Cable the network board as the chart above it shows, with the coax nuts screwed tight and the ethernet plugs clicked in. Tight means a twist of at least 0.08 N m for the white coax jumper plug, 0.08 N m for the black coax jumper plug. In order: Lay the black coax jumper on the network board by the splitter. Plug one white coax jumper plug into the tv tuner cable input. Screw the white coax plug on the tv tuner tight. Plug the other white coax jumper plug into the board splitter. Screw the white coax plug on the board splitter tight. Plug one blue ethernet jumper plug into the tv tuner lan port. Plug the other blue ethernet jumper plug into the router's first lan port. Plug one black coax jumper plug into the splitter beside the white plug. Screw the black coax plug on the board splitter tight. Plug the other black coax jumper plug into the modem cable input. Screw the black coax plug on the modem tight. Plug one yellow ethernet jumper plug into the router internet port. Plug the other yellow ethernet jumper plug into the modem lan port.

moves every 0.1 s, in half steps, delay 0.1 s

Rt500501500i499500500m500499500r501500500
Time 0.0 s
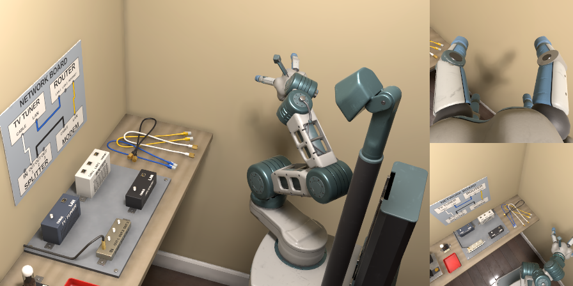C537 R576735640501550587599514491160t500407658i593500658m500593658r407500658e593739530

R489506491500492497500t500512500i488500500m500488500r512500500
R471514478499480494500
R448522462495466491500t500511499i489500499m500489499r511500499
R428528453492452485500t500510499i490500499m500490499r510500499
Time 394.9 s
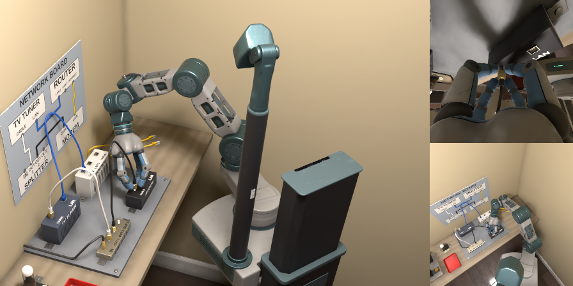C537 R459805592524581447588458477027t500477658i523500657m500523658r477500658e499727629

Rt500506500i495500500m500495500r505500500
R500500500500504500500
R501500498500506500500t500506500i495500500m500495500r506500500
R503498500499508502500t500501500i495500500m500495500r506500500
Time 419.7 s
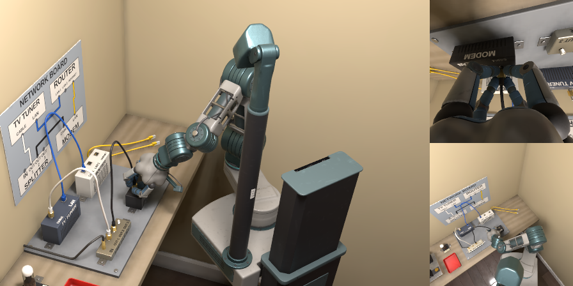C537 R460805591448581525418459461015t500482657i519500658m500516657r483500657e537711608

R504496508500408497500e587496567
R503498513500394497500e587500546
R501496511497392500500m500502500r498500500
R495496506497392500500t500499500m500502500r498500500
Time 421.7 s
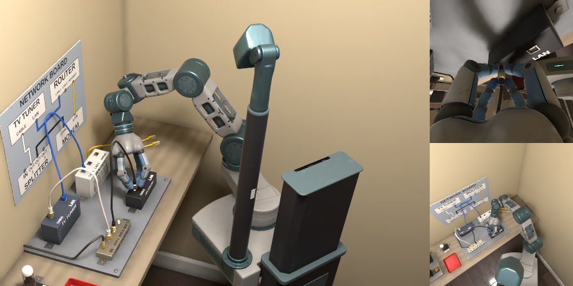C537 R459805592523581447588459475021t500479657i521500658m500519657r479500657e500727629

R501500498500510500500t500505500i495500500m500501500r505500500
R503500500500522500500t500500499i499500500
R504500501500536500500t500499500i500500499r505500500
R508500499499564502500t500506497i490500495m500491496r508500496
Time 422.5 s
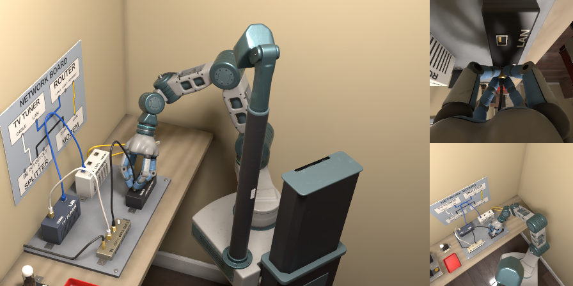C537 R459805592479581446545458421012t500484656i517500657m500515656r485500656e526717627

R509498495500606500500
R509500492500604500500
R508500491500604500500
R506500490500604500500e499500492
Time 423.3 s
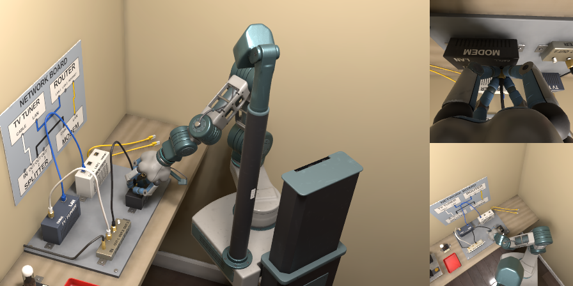C537 R460805591445581520422459453012t500484656i517500657m500515656r485500656e543711613

hold
R503496497499504502500
hold
Rr520500488
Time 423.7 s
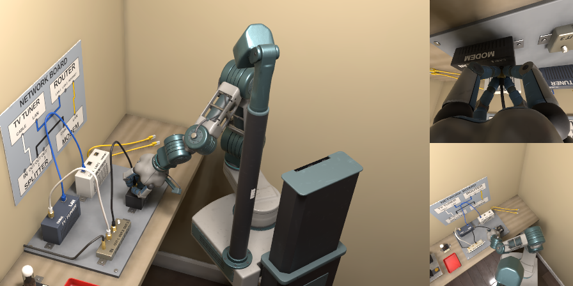C537 R460805591450581530414459469012t500484656i517500657m500515656r485500656e535712607

Rt500511494i481500490m500484491r515500491
R503496497500496500500t500504498i493500497m500494497r505500497
R503496497500492500500t500499500i501500500m500501500r499500500
R501496498500484500500t500497500i503500500m500503500r497500500
R503494500500470500500t500496500i504500500m500504500r496500500
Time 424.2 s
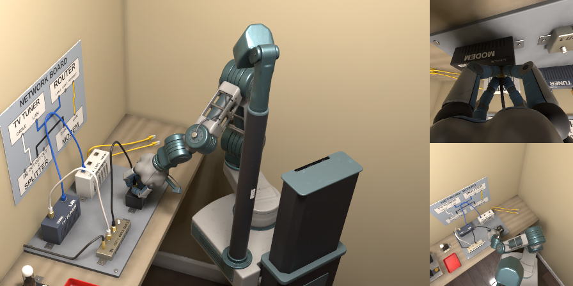C537 R460805591449581529415459467014t500483657i518500658m500516657r484500657e536712607

R503494505501438498500
R502498510500408497500i502500500m500503500e586494566
R503500513498394499500t500499500m500502500r498500500e588498542
R501496508497392500500t500499500m500502500
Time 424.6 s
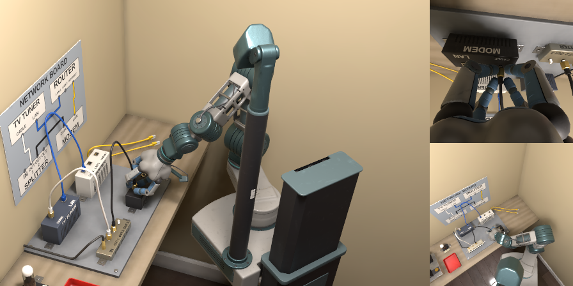C537 R460804591443582511430460440021t500480657i522500658m500520657r480500657e547710618

R495494506497392500500t500498501i501500500r498500501
R491496508497390500500m500502501
R491496511497390500500
R492498509497390500500r499500500
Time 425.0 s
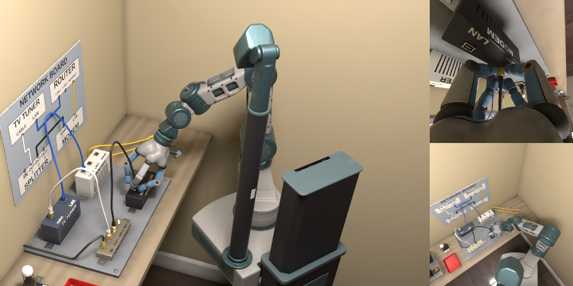C537 R460804591456582463502460409025t500478657i523500658m500522657r478500657e547711621

R489502507497390500500
R489504504497390500500
R492508501498390499500
R492512501501398498500
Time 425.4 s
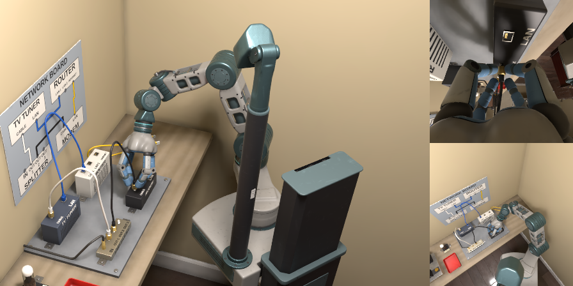C537 R459803592496581442567459438027t500477658i523500658m500523658r477500657e520719629

R493510499501436498500
R497506500500476500500
hold
R502500501
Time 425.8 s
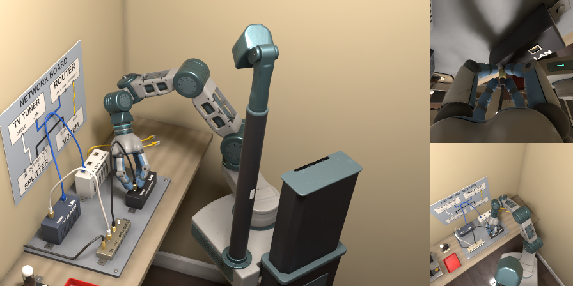C537 R458805592523581447588459476027t500477658i523500658m500523658r477500657e500727629

hold
hold
Rt500506500i495500500m500495500r505500500
R500500500500504500500
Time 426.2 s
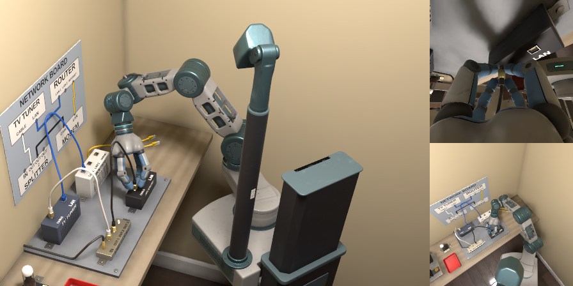C537 R459805592523581447588459476027t500477658i523500658m500523658r477500657e500727629

R500500500500506500500t500506500i495500500m500494500
R503498500500510500500t500501500i499500500m500494500r505500500
R503500500500522500500m500497499r505500500
R506500499500536500500t500505498i494500498m500495498r503500499
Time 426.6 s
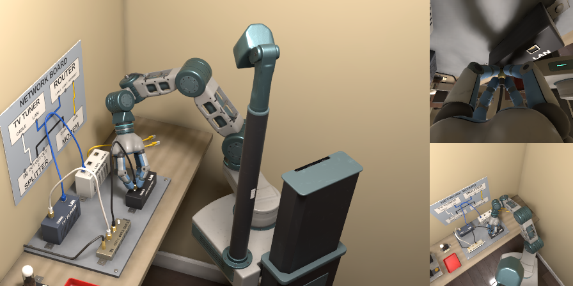C537 R459805592521581446587459472017t500482658i520500658m500518658r482500657e502726630

R507500501500564500500t500511495i484500493m500487493r511500494
R508500499500590500500t500516492i477500488m500480489r518500489
R511498499500604500500t500517491i474500485m500476486r522500487
R511498496500606500500r521500487
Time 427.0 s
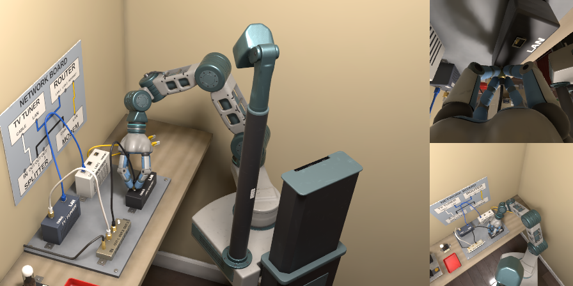C537 R459805592496581442566459437013t500484658i518500658m500516657r484500657e520719629

R509498495500606500500
R509498492500604500500
R508500491500604500500
R506500490500604500500
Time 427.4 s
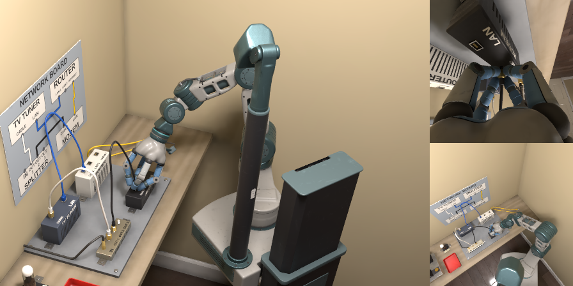C537 R460805592456582462502459409012t500484657i518500658m500516657r484500657e546711621

R505500488500604500500e499500492
R502500488500606500500
R500498487499606502500
R497498487499598502500e408508426
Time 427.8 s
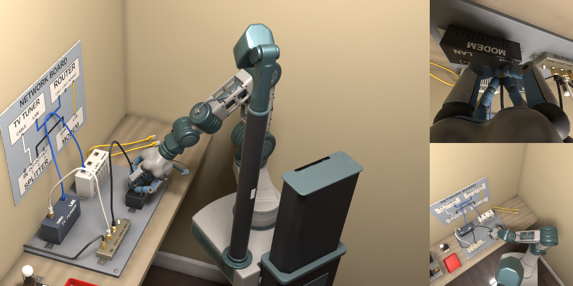C537 R460805591442582504438460433012t500485657i518500657m500516657r484500657e548711617

R499498492499564502500e434506448
R499498494
hold
Rt500513493i478500488m501481489r518500489
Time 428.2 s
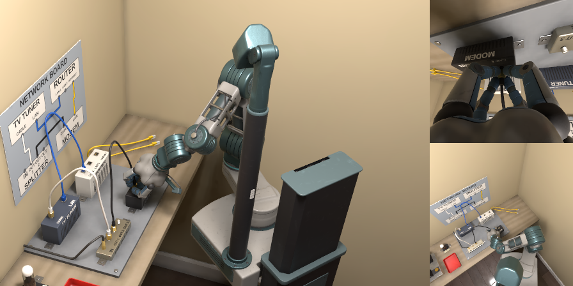C537 R460805591450581530414459469012t500485657i518500657m500516657r484500657e535712607

Rt500511494i482500490m501484491r515500491
Ri481500490m501483491r516500491
Rt500506497i490500495m500491495r508500495
R500498497500496500500t500501500i499500500m500499500r501500500
R501496498500488500500t500498500i502500500m500502500r498500500
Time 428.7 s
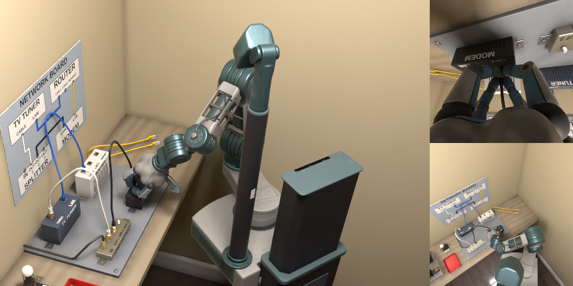C537 R460805591450581530414459468013t500484657i518500658m500516657r484500657e535712607

R503496500500478500500t500496500i504500500m500504500r496500500
R500496503500454500500t500494499i505500499m500506499r494500499
R501496508500422500500t500495499i503500500r495500500
R503498513498400499500e592496558
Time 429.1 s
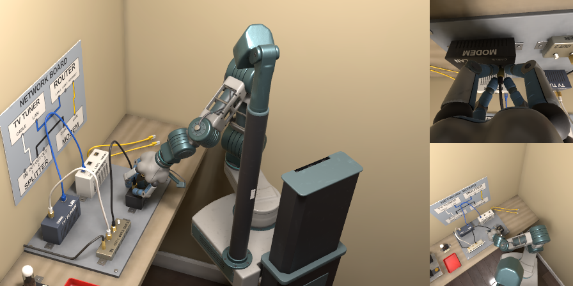C537 R460804590444582516426459447024t500478657i523500657m500521657r479500657e540711612

R504498511498394499500t500499500e575500526
R499496510499392502500
R495496509499390502500t500501501
R491496511497390500500
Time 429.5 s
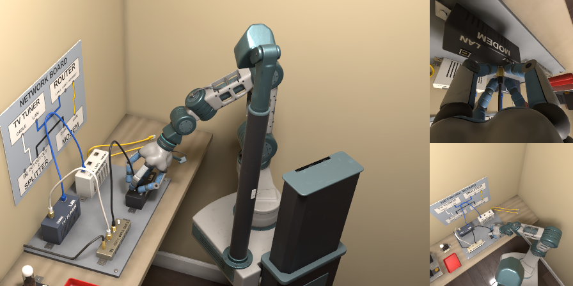C537 R460804591449582473483460410028t500476657i523500658m500523657r477500657e552710620

R490496509497390500500t500501500
R491500508497390500500
R491502505498392499500
R490506502498392499500
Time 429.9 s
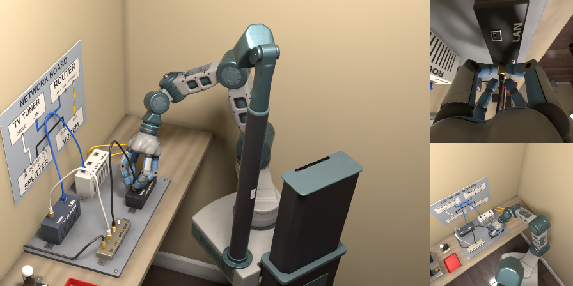C537 R459803592484581444553459426027t500477657i523500658m500523657r477500657e531715626

R490510499500390497500
R493512502501414498500
R496510502501456498500
hold
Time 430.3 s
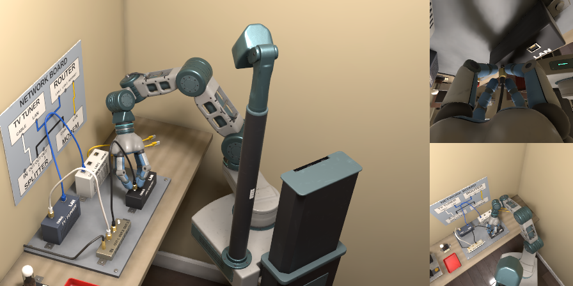C537 R458805592523581447588459475027t500477657i523500658m500523657r477500657e502726629

hold
hold
hold
R502500501500502500500t500505500i494500499m500495500r505500500
